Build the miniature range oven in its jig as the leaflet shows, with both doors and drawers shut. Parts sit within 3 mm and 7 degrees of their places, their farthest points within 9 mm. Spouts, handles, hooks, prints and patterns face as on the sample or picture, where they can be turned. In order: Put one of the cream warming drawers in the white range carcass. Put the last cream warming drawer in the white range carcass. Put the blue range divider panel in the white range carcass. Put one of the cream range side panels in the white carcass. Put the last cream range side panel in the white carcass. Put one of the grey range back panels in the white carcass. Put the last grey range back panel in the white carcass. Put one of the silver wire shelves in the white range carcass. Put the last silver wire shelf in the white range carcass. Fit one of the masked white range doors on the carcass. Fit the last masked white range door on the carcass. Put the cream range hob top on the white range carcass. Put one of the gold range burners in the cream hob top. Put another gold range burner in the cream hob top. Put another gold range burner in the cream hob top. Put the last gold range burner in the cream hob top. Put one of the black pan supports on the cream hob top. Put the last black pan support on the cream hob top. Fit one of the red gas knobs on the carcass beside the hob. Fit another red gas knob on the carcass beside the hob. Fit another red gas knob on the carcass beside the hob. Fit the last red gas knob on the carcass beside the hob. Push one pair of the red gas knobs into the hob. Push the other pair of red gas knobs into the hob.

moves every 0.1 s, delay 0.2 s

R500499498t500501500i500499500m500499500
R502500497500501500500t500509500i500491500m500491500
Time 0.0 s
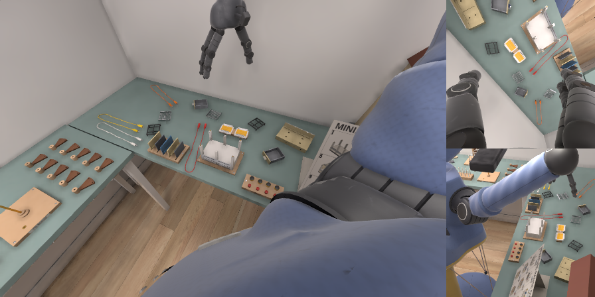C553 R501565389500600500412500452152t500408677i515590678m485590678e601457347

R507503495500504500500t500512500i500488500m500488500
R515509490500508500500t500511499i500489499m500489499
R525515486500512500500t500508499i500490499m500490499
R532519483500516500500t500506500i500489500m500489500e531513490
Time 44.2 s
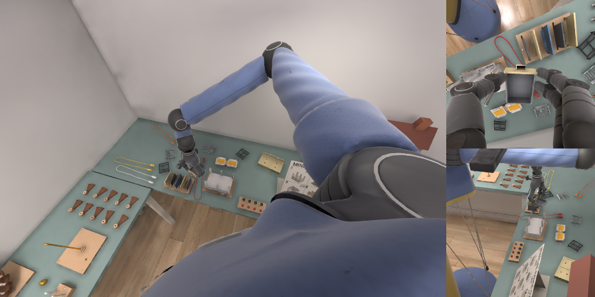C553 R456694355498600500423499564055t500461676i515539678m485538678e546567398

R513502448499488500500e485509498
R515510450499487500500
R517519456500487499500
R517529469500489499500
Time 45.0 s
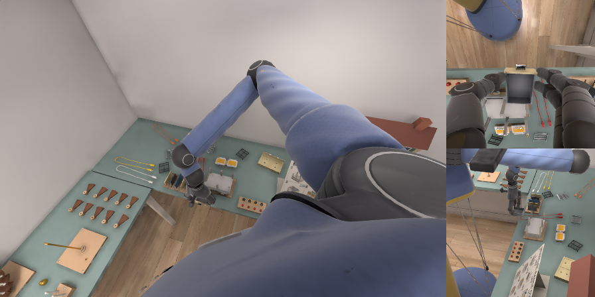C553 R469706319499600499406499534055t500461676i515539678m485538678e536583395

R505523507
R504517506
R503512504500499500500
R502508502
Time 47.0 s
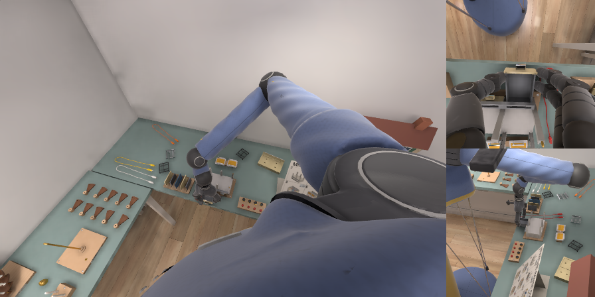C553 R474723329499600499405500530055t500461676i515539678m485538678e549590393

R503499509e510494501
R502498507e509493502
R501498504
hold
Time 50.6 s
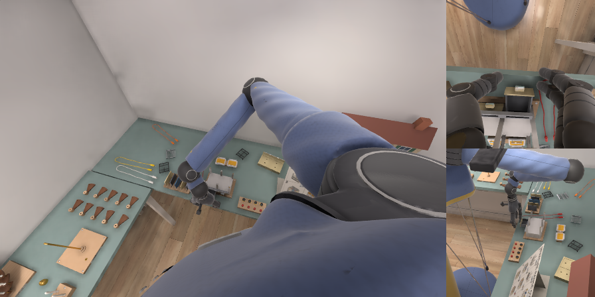C553 R472726322503600509404500528070t500453677i515545678m485545678e530595391

R526498487508500498500
R520498501506500499500
R512498517e518489506
R509499524501500499500e527486508
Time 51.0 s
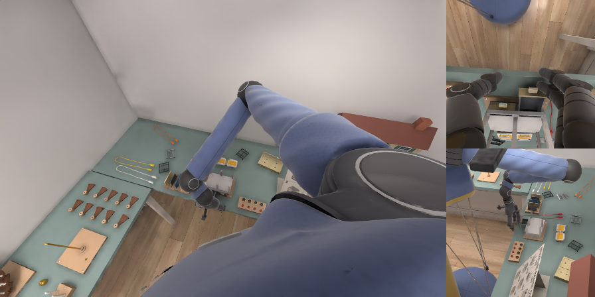C553 R482726318505598518404500528070t500453677i515545678m485545678e527598390

R507499522e528489506
R505499516
R502499510
R501499506
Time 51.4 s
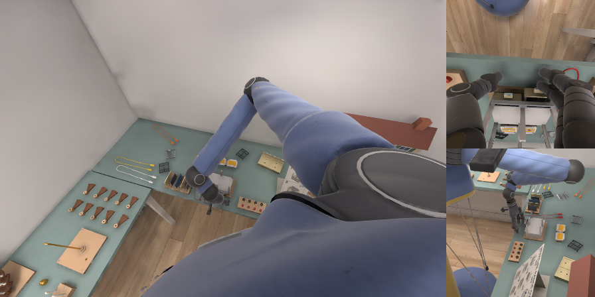C553 R485726327506598519404500528070t500453677i515545678m485545678e534594392

R501498505
hold
R500499500
R500499499
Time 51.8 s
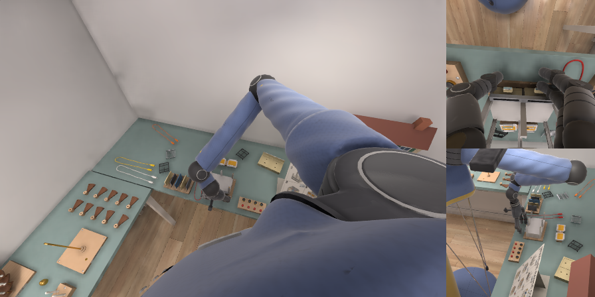C553 R486726331506598519404500528070t500453677i515545678m485545678e539593393

R500499499
hold
hold
R498497493
R496493489t500504500i500496500m500496500
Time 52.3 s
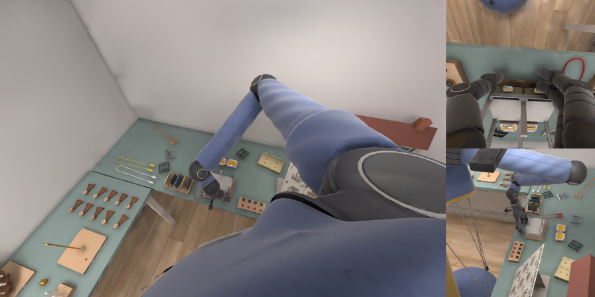C553 R486726331505598519404500528070t500453677i515545678m485545678e539593392

R490485489499500500500t500512500i500488500m500488500
R484477493t500512500i500488500
R473472502498500500500t500512500i500488500m500488500e484477505
R463471510497500500500t500512500i500488500m500488500
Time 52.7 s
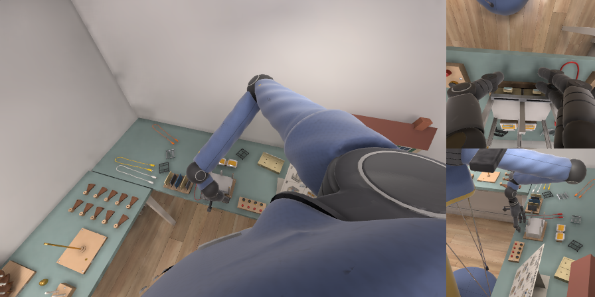C553 R484723328505598519404500528062t500457677i515541678m485541678e535592392

R457475517496500501500t500512500i500488500m500489500
R455480520495501501500t500512500i500488500m500489500
R455484522495501501500t500501500i500499500m500499500e497483503
R454487524495500501500t500504499i500496499m500497500e494485502
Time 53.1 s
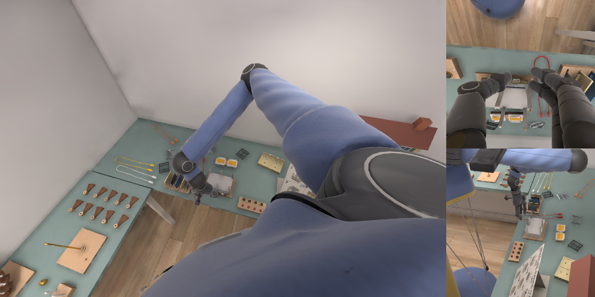C553 R468711334504599514404500528027t500475677i515524678m485525678e529580395

R454490524496500502500t500504500i500496500m500497500e494490501
R455492524496500502500m500495500e493494500
R458495523496500502500t500503500i500496500m500495500e492497499
R463498521496500502500t500502499i500498499m500498499e491499498
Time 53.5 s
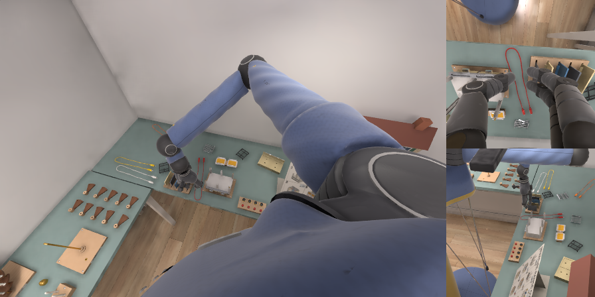C553 R450706343503600507404501528019t500479676i515520678m485521678e525576395

R470501517497500501500t500507497i500495498m500495498
R476503513498500501500t500502500i500499500m500499500
R483505508t500504499i500497499m500497499
R489506505500500501500t500506498i500495499m500495499
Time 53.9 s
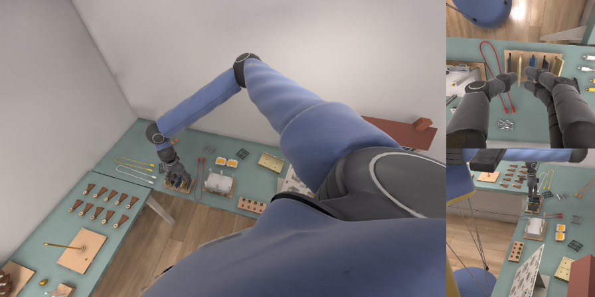C553 R433706353502600500404502528007t500486675i515515677m485516677e519575394

R494505502t500497501i500501501m500500501
R496503501500500501500
R498501500
hold
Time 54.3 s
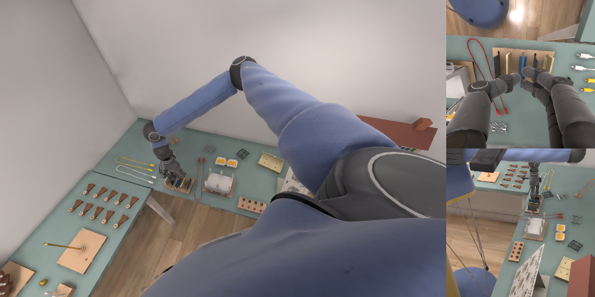C553 R428708356501600500404501528004t500487675i515513677m485514677e517577394

R500499499i500501500m500501500
hold
hold
R500503499500501500500
R500507498
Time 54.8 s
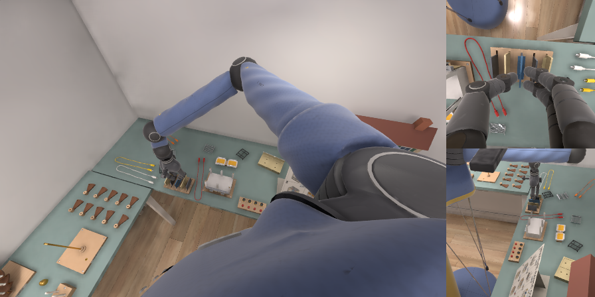C553 R428709356501600500404501528010t500483676i515516678m485516678e517577394

R500510498
R500511499500500501500
R499511499
R499509499t500503500i500496500m500496500e499504499
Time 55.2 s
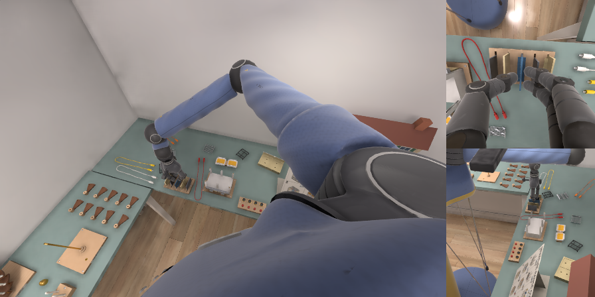C553 R428713356500600499404500529010t500483676i515516678m485516678e518580393

R499505498t500504500i500495500
R499501499t500504500i500495500m500496500
R499500499t500504500i500495500m500495500
Rt500504500i500495500
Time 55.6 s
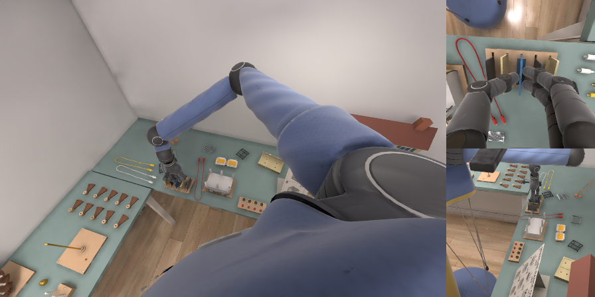C553 R428716356500600499404500529003t500486676i515512678m485512678e517581393

Rt500501500i500499500m500499500
Rt500504498i500497498m500497498
Rt500509496i500493497m500494497
R500499499t500511495i500491496m500492497
R500495499m500492497
R500492499t500511495i500491496
R499491498m500492497
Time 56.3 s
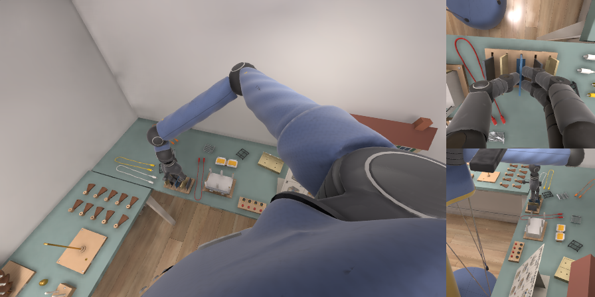C553 R428716356500600499404500529000t500488676i515510678m485510678e517581393

R499491498
R500493499
R500495499
hold
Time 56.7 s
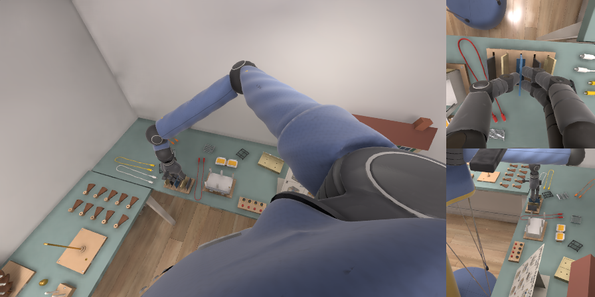C553 R428713356499600499404500529000t500488676i515510678m485510678e518580393

hold
hold
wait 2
R500492499
R500484499
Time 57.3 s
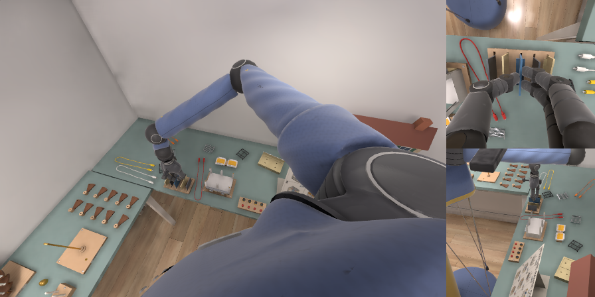C553 R428712356500600499404500529000t500488676i515510678m485510678e518579393

R500472499
R504463498e506478505
R518461498e520473508
R534467497
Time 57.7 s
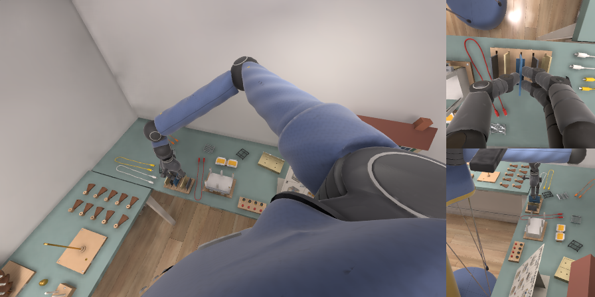C553 R428704356499600499404500529000t500488676i515510678m485510678e520573395

R545474497
R550480497500501500500
R551485497e552490504
R552488496500500500500e552491501
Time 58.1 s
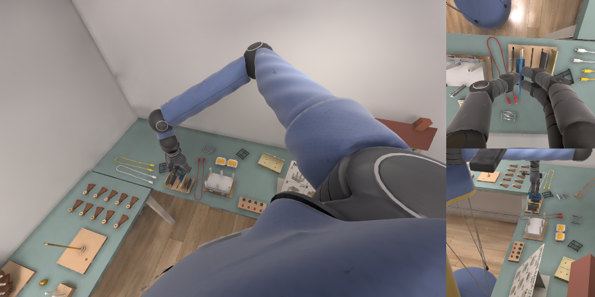C553 R444691355499600500404499529000t500488676i515510678m485510678e538565398

R551489496500500500500e555492499
R551491496500501500500e556494496
R549494496500501500500e555495494
R545497497e552498492
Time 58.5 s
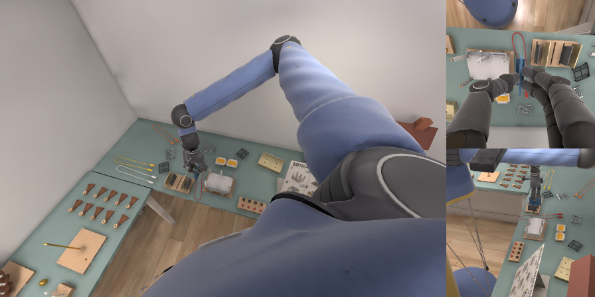C553 R466686354497600500405497530000t500488676i515510678m485510678e561561397

R537500497500500500500e543500491
R528502497
R519505497
R513506498
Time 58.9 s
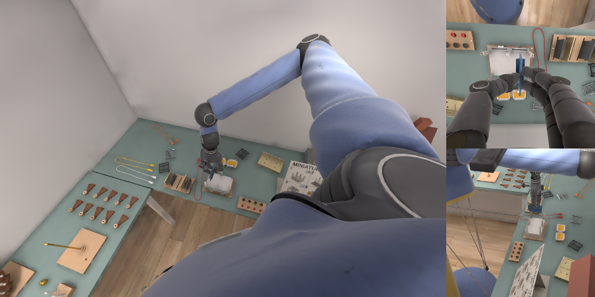C553 R484685353496600501405496530000t500488676i515510678m485510678e578560394

R508505499
R505503499
hold
R500500498
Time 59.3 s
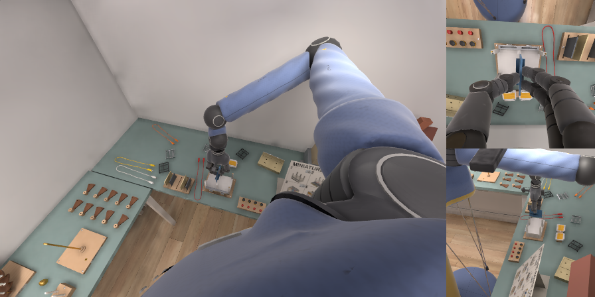C553 R490688353497600501405497530000t500488676i515510678m485510678e583562392

hold
hold
hold
R500501499501500501500
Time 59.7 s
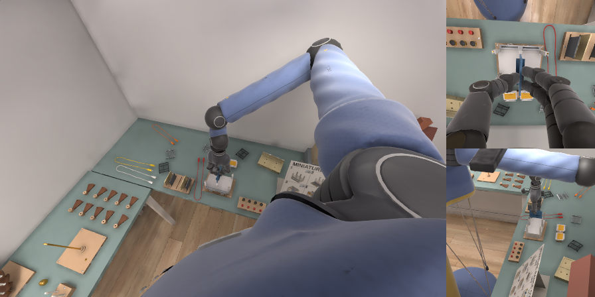C553 R490689353497600501405497530000t500488676i515510678m485510678e583562392

R500504499
R500506499
R499505499
R499504499
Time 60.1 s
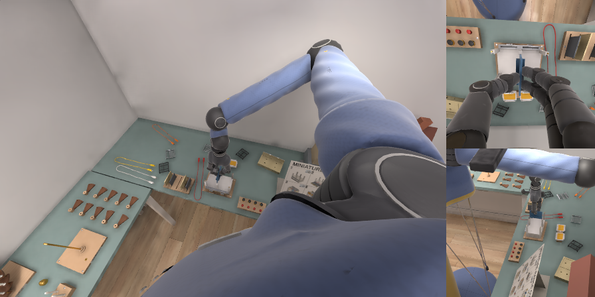C553 R490691353496600501405496530000t500488676i515510678m485510678e584564392

R499503498
R500501498
R500500498
hold
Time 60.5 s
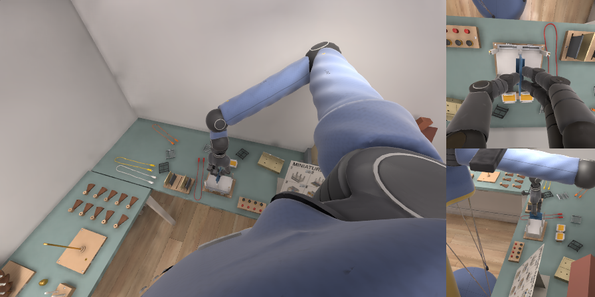C553 R490692353496600501405496530000t500488676i515510678m485510678e584565392

hold
hold
R499503499
R499508499
R500514499
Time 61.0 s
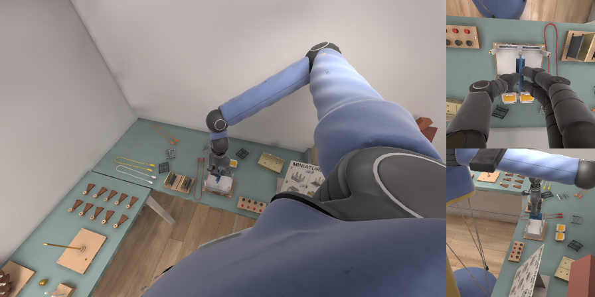C553 R490693353496600501405496530000t500488676i515510678m485510678e584565392

R500517499e502510498
R500518498e504509499
R500517498e503510498
R500513498e504509498
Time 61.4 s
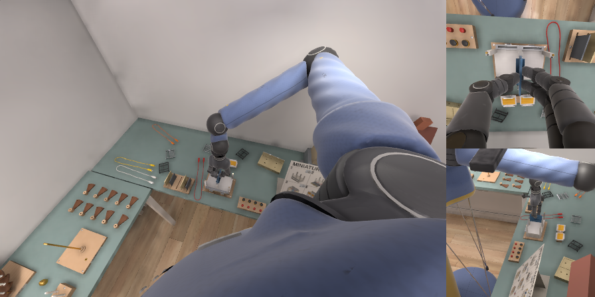C553 R490700353496600501405496530000t500488676i515510678m485510678e583570392

R500508499e505506498
R500506499e505505498
R500504499e505502499
hold
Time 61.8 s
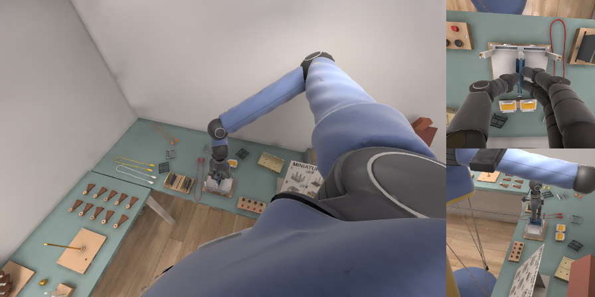C553 R490706353496600501405496530000t500488676i515510678m485510678e582573391

R499499499
R499499498500500500500
hold
Rt500508497i500493498m500493497
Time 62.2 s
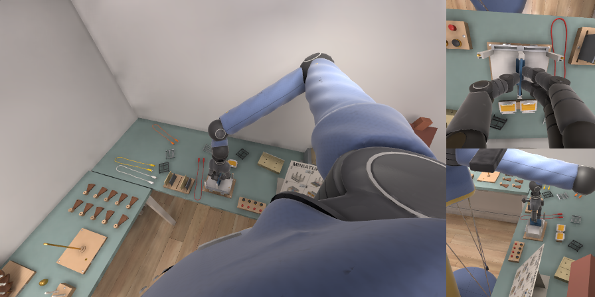C553 R490707353496600501405496530000t500488676i515510678m485510678e582573391

R500498499t500503499i500498499m500498499
Rt500499500i500501500m500501500
R500498499t500498500i500502500m500502500
Rt500497500i500503500m500503500
Rt500497500i500503500m500503500
Ri500504500m500503500
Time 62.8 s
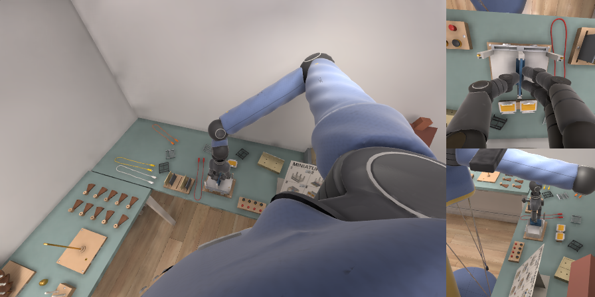C553 R490706353496600501405496530003t500486676i515512678m485512678e583573391

Rt500498500
R499498498
R499495498
R500491499
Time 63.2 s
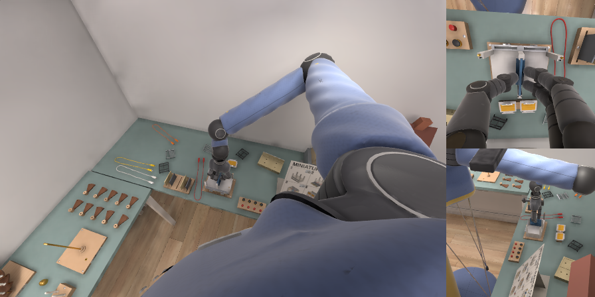C553 R490706353496600501405496530010t500483677i515516678m485515678e583573391

R500485499
R499481499
R499484498
R499489498
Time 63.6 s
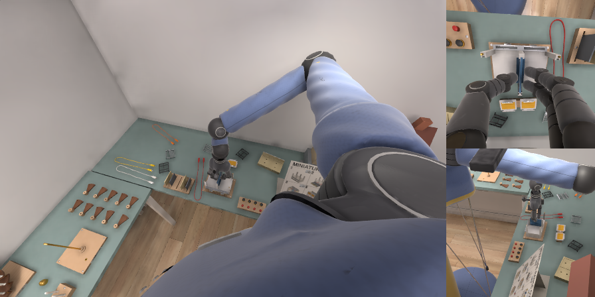C553 R490702353496600501405495530010t500483677i515516678m485516678e584570391

R499494499
hold
hold
R500499498
